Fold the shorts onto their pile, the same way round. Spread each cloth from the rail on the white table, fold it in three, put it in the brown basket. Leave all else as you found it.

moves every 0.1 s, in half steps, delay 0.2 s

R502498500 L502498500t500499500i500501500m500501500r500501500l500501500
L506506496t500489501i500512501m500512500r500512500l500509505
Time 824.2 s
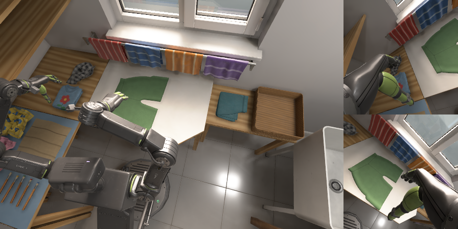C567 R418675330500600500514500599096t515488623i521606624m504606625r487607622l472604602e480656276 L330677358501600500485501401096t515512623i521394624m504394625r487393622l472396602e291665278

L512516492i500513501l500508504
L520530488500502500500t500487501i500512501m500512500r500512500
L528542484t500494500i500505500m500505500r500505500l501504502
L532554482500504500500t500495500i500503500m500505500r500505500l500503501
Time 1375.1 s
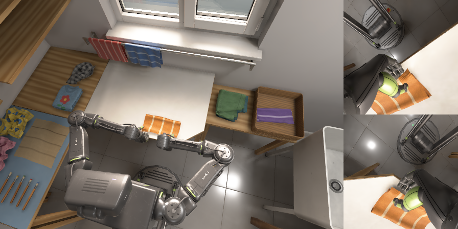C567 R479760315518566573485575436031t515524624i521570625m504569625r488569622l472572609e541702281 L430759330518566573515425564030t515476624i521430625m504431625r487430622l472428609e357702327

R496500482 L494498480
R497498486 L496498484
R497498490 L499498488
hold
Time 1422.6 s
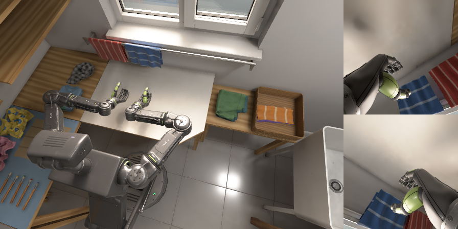C567 R442733388525491596502600509060t515509624i521584625m504585625r488584622l472587609e495703318 L395733399524491597498400491061t515491625i521416626m504415625r488415622l472413609e314701359

R512514557521498494500 L512514557521500494500
R512514559523500494500 L512514559523502494500
R512514557523500494500 L512514561523502494500
R512514557523498494500 L514512561523500494500
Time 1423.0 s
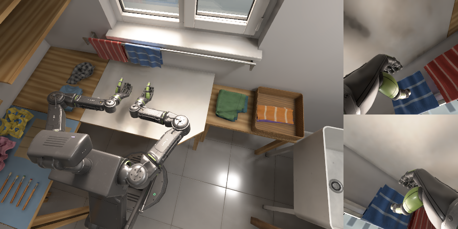C567 R444736399524477594506597523060t515509624i521584625m504585625r488584622l472587609e494706319 L397735411523476594494403477061t515491625i521416626m504415625r488415622l472413609e316705359

R512512559523498494500 L514514561524500496500
R513512553522498496500 L514514555522500496500
R511510547518498496500 L511512549518500496500
R508508535514498497500 L508508537514502497500e522512502
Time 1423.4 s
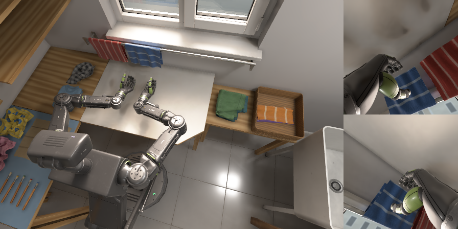C567 R447739413522457588511590542060t515509624i521584625m504585625r488584622l472587609e488714322 L401738426521457588490410458061t515491625i521416626m504415625r488415622l472413609e322713359

R504504524510498497500 L505504526510502497500
R503502510506500499500 L501500512506500497500
R500498502502500500500
hold
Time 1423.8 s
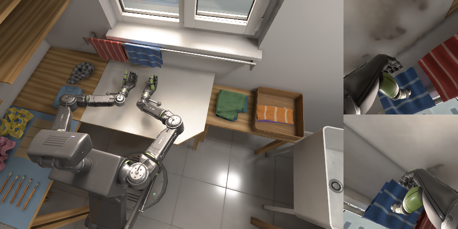C567 R448740419520450584512586549060t515509624i521584625m504585625r488584622l472587609e485716323 L402739432520450584488414451061t515491625i521416626m504415625r488415622l472413609e326715359

hold
R502500504 L500496504
R505504512 L503498512
R508508519 L504498518
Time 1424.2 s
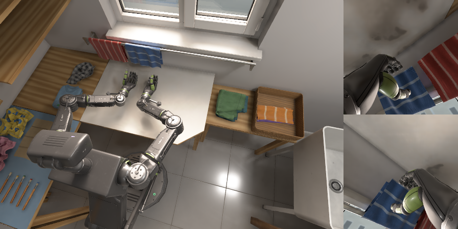C567 R448740420520450584512587549060t515509624i521584625m504585625r488584622l472587609e485716323 L402739432520450584488414451061t515491625i521416626m504415625r488415622l472413609e326715359

R508508523 L504500524
R509508529 L505498528
R509508531500500502500 L505498532
R509506533 L507498533498500502500
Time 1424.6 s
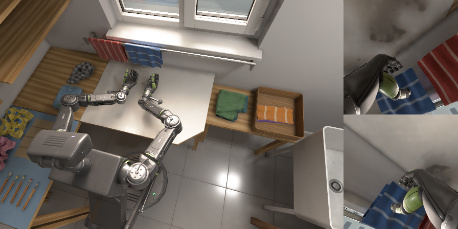C567 R450743426520450584512586549060t515509624i521584625m504585625r488584622l472587609e482718324 L403740438520450584488414451061t515491625i521416626m504415625r488415622l472413609e329715360

R509502533 L507498533
R511498533 L507496533
R509496533 L507496533
R509496531 L509496531
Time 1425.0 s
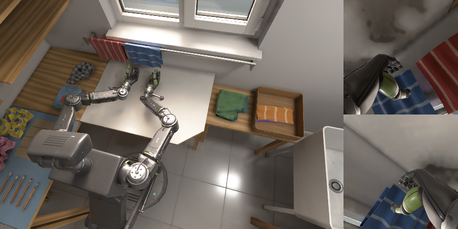C567 R452744433521450584512586549060t515509624i521584625m504585625r488584622l472587609e478719326 L404740445521450584489413452061t515491625i521416626m504415625r488415622l472413609e332715360

R507496527 L507496527
R506494519 L506496519
R503494514 L503496514
L503496506
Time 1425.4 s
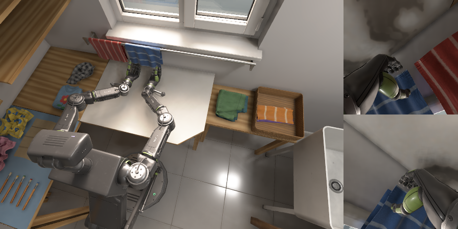C567 R454744440521450584512586549060t515509624i521584625m504585625r488584622l472587609e472719328 L406739453520450584489413452061t515491625i521416626m504415625r488415622l472413609e338716360

hold
hold
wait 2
Rt500507500i500495500m500495500r500495500l500494500 Lt500494500i500504500m500505500r500505500l500504500
hold
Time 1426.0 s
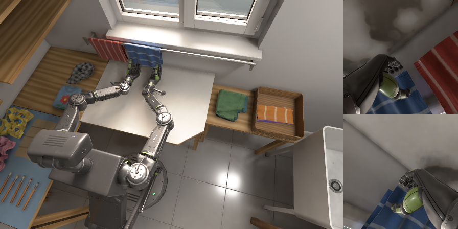C567 R454743441521450584511587549060t515509624i521584625m504585625r488584622l472587609e471719329 L406739454521451584489413452061t515491625i521416626m504415625r488415622l472413609e339716361

Ri500495500m500495500r500495500l500494500 Li500504500m500505500r500505500l500504500
Rt500504500i500495500m500495500r500495500l500494500 Lt500496500i500505500m500505500r500505500l500504500
Rt500504500i500495500m500495500r500495500l500494500 Lt500496500i500505500m500505500r500505500l500504500
Ri500495500m500495500r500494500l500494500 Lt500496500i500505500m500505500r500505500l500504500
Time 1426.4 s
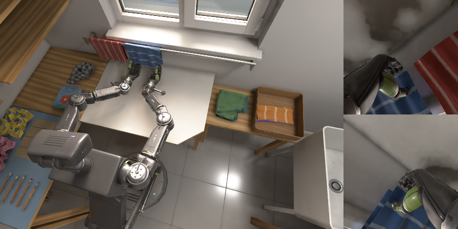C567 R454743441521450584511587549048t515516624i521578625m504579625r488578622l472579609e471719329 L406739454521451584489413452049t515485625i521420626m504421625r488421622l472418610e339716361

Rt500504500i500495500m500495500r500494500l500494500 Lt500496500i500506500m500505500r500505500l500504500
Rt500504500i500495500m500495500r500494500l500494500 Lt500496500i500506500m500505500r500505500l500504500
Rt500504500i500495500m500495500r500494500l500495500 Lt500496500i500506500m500505500r500505500l500504500
Rt500504500i500495500m500495500r500494500l500495500 Lt500496500i500506500m500505500r500505500l500504500
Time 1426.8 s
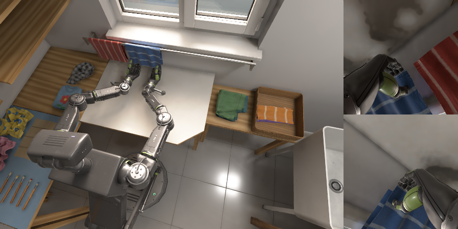C567 R454743441521450584511587549036t515520624i521572625m504572625r488571622l472571609e471719329 L406739454521451584489413452037t515480625i521428626m504428625r488428622l472423610e339716361

Rt500504500i500495500m500495500r500494500l500495500 Lt500495500i500506500m500505500r500505500l500504500
Rt500504500i500495500m500495500r500494500l500495500 Lt500495500i500506500m500505500r500505500l500505500
Rt500504500i500495500m500495500r500494500l500495500 Lt499495500i500506500m500505500r500505500l500505500
Rt500505500i500495500m500495500r500494500l500495500 Lt499495500i500506500m500505500r500505500l500505500
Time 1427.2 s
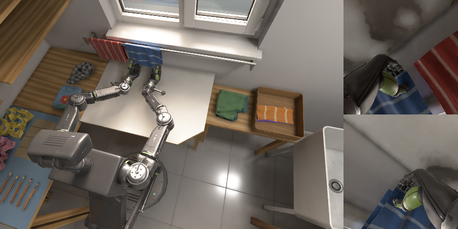C567 R454743441521450584511587549026t515525624i521565625m504566625r488563622l472565609e471719329 L406739454521451584489413452025t516475625i521435626m504434625r488434622l472429610e339716361

Rt499505500i500495500m500495500r500494499l500495500 Lt500495500i500506500m500505500r500505500l500505500
Rt499505500i500494500m500495500r500494499l500495500 Lt500495500i500507500m500505500r500505500l500506500
Rt500505500i500494500m500495500r500494500l500495500 Lt500495500i500507500m500505500r500505500l500506500
Rt500505500i500494500m500495500l501495500 Lt500495500i500507500m500505500r500505500l500506500
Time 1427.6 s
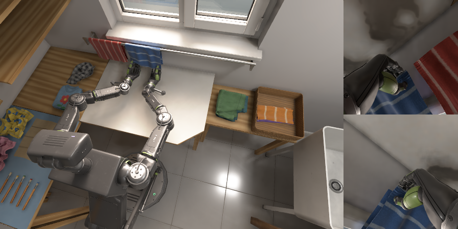C567 R454743441521450584511587549015t515530624i521560626m504561625r488557622l472559609e471719329 L406739454521451584489413452014t515470625i521441626m504439625r488439622l472434610e339716361

Rt500505500i500494500m500495500r500495500l501495500 Lt500494500i500507499m500505500r500506500l500506500
Rt500505500i500494500m500495500r500494500l500495500 Lt500494500i500507498m500505500r500506500l500506500
Rt500505500i500494499m500494500l500495500 Lt500494500m500505500r500506500l500506500
Rt500505500i500494499m500494500 Lt500493499m500505500r500506500l500506500
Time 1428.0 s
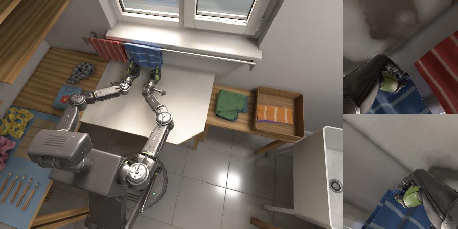C567 R454743441521450584511587549003t515536624i521553626m504554626r487551622l473553609e471719329 L406739454521451584489413452001t515464625i521449626m504445625r488446622l472442610e339716361

Rt500506500m500494500 Lt500491499m500505500l500506499
Rt500508499 Li500502499m500504500
Rt501509497m501497498 Lt501488496i499506498m500502498
Rt501517494i498491497m501495497 Lt503480492i499511496m501505497
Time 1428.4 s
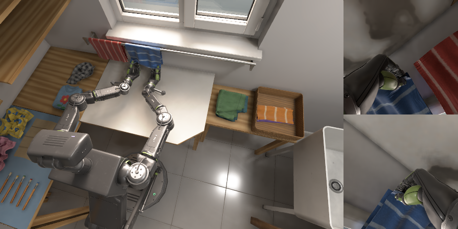C567 R454743441521450584511587549000t515538626i522550626m503549627r488547622l472549609e471719329 L406739454521451584489413452000t514461626i521449626m504450626r488453622l472450609e339716361

Rt502524490i498487495m501493496 Lt503474489i498515494m501507496
Rt503525489i498486494
hold
Rt503525490m501492496
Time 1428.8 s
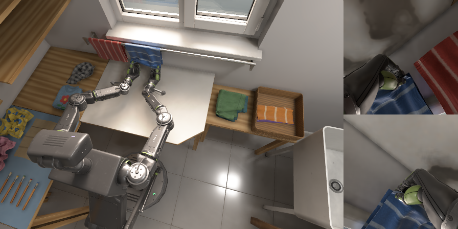C567 R454743441521450584511587549000t515539625i522549625m504549626r488547622l472549609e471719329 L406739454521451584489413452000t514459625i521450626m504450626r488453622l472450609e339716361

Rt502524490
hold
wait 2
R499492490498500500500e504490504 L497494490
R496488480 L496490482
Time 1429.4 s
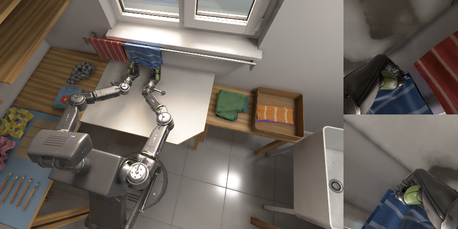C567 R454743441521450584511587549000t515540625i523550626m504549626r488547622l472549609e471719329 L406739454521451584489413452000t514459625i521450626m504450626r488453622l472450609e339716361

R493482471498502500500 L493484473498500500500
R492476465496502500500 L491480467496502500500e472480503
R492470461496500500500 L488474463496500500500e472474503
R492468459496500500500 L490470461496500500500
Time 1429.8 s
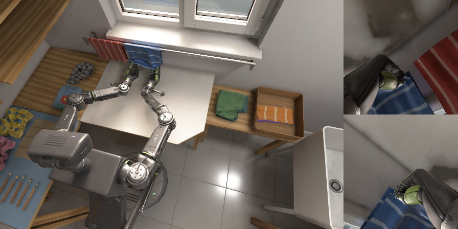C567 R453741437521452585512588547000t515540625i523550626m504549626r488547622l472549609e476715328 L405737450521452585489412453000t514459625i521450626m504450626r488453622l472450609e334713361

R492464461494500503500 L492470463496500500500
R492464463494500503500 L492468465496500500500
R492460463496500500500 L492466465494500503500
R492458463496500500500 L493462467
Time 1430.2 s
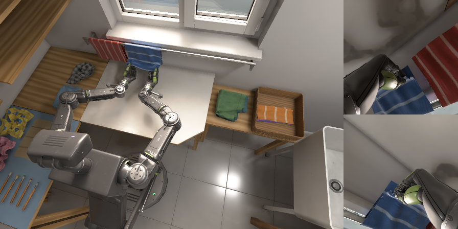C567 R451734428521456587510590543000t515540625i523550626m504549626r488547622l472549609e484710325 L403732442521455587489411456000t514459625i521450626m504450626r488453622l472450609e327708361

R494456464496502502500 L495460468496500500500
R495456466494502503500 L493460471494498501500
R495458472494500501500 L495460472494498501500
R496460476496500500500 L496464476496500500500
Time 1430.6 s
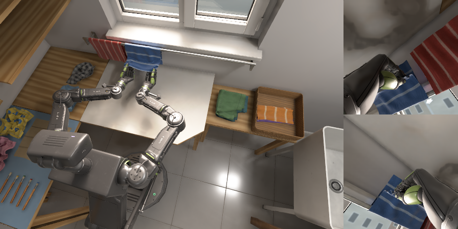C567 R450726421522460589510591539000t515540625i523550626m504549626r488547622l472549609e489704323 L402724435522459588490409460000t514458625i521450626m504450626r488453622l472450609e323702361

R498468482 L498470482498500502500
R499476486498500500500 L499478488498500502500
R499486492 L499486494
hold
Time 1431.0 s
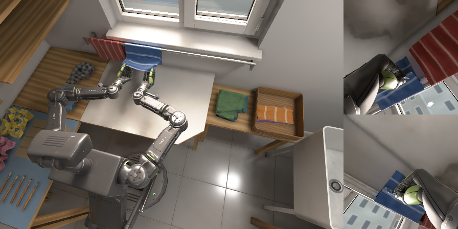C567 R449719416522462590509593536000t515540625i523550626m504549626r488547622l472549609e491699322 L401717430522462590491408463000t514458625i521450626m504450626r488453622l472450609e321698360

hold
hold
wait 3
R499488494 L499488494
R499478490 L499476490498500500500
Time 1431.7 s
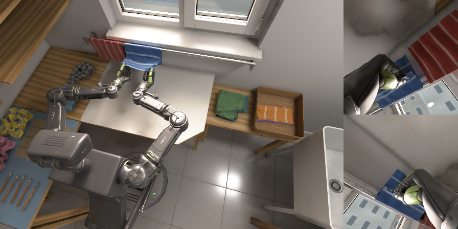C567 R449718416522463590509593536000t515540625i523550626m504549626r488547622l472549609e491699322 L401717430522462590491407463000t514458625i521450626m504450626r488453622l472450609e321698360

R501464486498500502500e506474495 L499464486e498492500
R500456482 L500454484498500500500e498474498
R500448480498500500500 L500448480e500462498
R500446478 L500444478496500500500e498462496
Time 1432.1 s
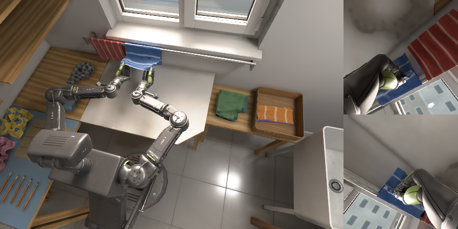C567 R449712414522464590509593535000t515540625i523550626m504549626r488547622l472549609e492694321 L401711428522464590491407465000t514458625i521450626m504450626r488453622l472450609e319694360

R502438478498500502500 L500440478
R502442478496500502500 L500442478496498500500
R500442476 L502440478
R502442476498500500500 L502442478498500500500
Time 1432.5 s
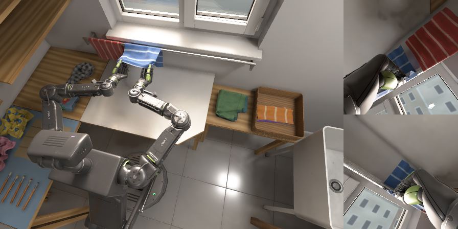C567 R449702410522465591508594534000t515540625i523550625m504549626r488547622l472549609e494689319 L401701424523465591491406467000t514458625i521450626m504450626r488453622l472450609e319688359

R502442478498500502500 L502442478498500500500
R502440478498502502500 L502440478498500502500
R500442476496500500500 L502442478498500502500
R502442476 L502442478496500500500
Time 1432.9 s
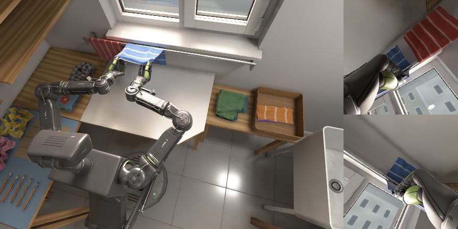C567 R449688405523468592507595531000t515540625i523550625m504549626r488547622l472549609e496681316 L401687419522468592492405469000t514458625i521450626m504450626r488453622l472450609e319679358

R504442478498500500500 L502442478
R504442478 L502442480498500500500
R504442478498502502500 L502442480498498500500
R502442476496500502500e498466484 L504442478498498500500
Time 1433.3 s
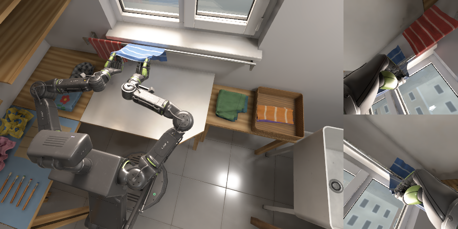C567 R450676400523470593507595529000t515540625i523550625m504549626r488547622l472549609e497674313 L402675414523470593493404471000t514458625i521450626m504450626r488453622l472450609e320672356

R504442476e498466482 L504442476498500500500e509464487
R504444478498500500500 L504442478498500500500
R504446478 L502446480498500500500
R502452480498500500500 L502454482498500500500
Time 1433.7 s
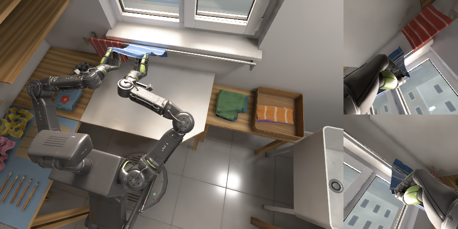C567 R451665396523472593506596527000t515540625i523550625m504549626r488547622l472549609e497669310 L402664410523472593493404473000t514458625i521450626m504450626r488453622l472450609e321667354

R503464486 L503464486
R501474490 L501472490
R501484494 L501484494
L500494496500500500500
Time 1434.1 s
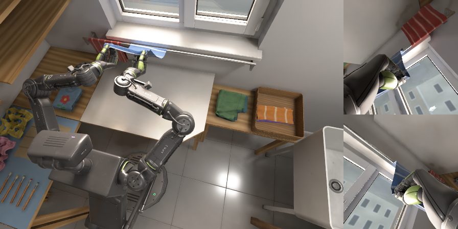C567 R451655392523473594506596526000t515540625i523550625m504549626r488547622l472549609e496664307 L403654407523474594493404474000t514458625i521450626m504450626r488453622l472450609e323661352

hold
hold
L500498496500500500500
hold
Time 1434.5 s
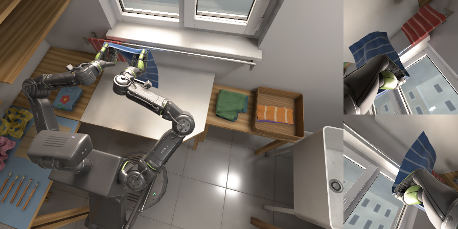C567 R452654392523473594506596526000t515540625i523550625m504549626r488547622l472549609e496663307 L403653406523474594493403475000t514458625i521450626m504450626r488453622l472450609e323661351

hold
R498498496498500500500
hold
hold
